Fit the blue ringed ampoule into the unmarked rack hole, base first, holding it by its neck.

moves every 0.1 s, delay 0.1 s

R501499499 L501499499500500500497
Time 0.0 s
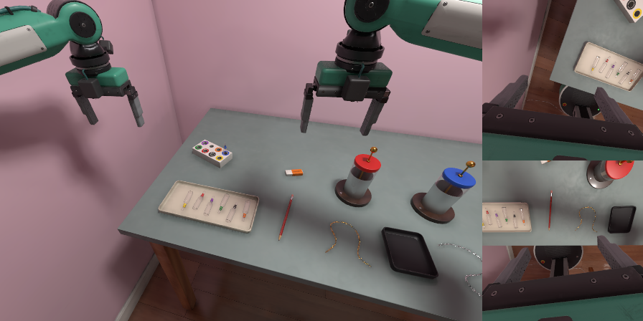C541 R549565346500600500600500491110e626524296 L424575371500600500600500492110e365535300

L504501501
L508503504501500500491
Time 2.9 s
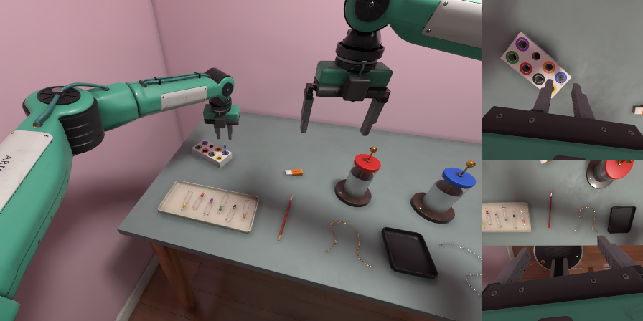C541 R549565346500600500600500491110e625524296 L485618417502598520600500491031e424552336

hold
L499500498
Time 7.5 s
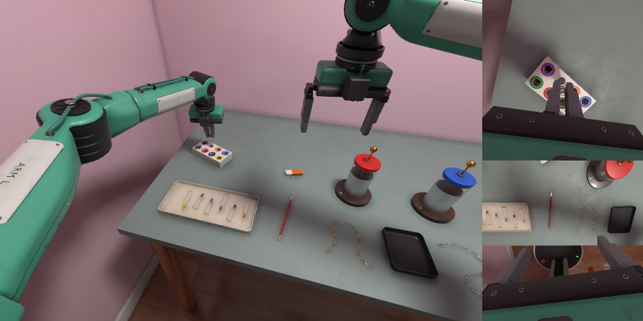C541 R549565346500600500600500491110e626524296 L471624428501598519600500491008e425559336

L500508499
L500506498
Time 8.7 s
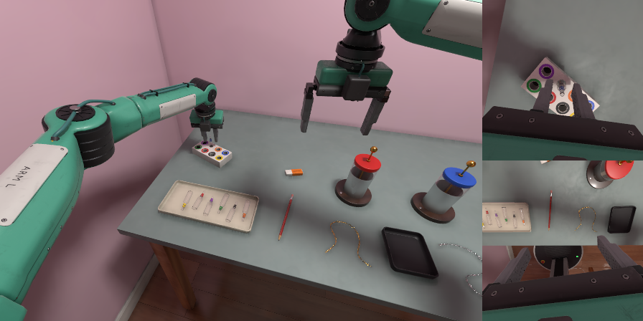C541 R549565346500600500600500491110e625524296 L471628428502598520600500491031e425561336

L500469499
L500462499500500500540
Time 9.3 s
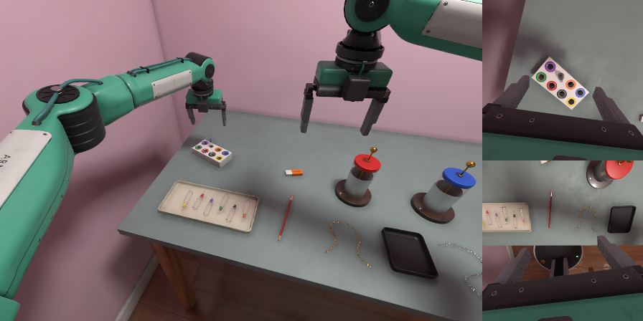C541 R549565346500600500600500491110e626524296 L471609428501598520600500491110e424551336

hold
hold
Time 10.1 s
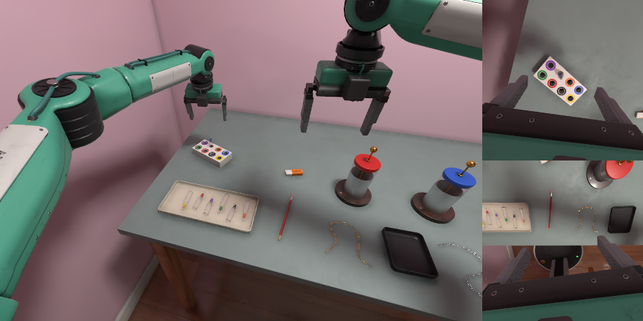C541 R549565346500600500600500491110e626524296 L471605428501598520600500491110e425549336

hold
hold
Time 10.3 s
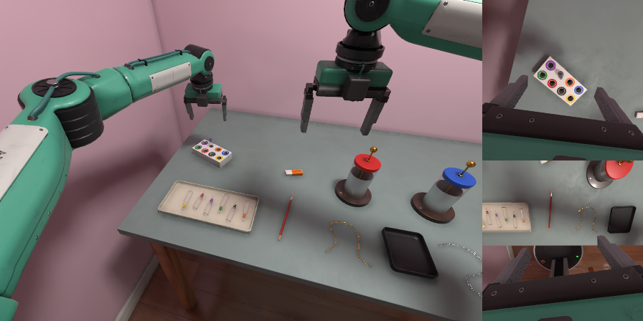C541 R549565346500600500600500491110e626524296 L471605428501598520600500491110e425549336

hold
hold
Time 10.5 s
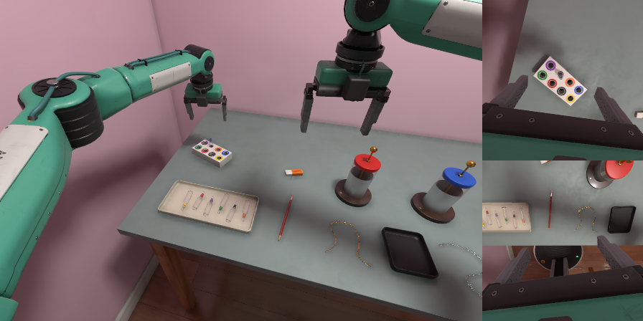C541 R549565346500600500600500491110e626524296 L471605428501598520600500491110e425549336

done
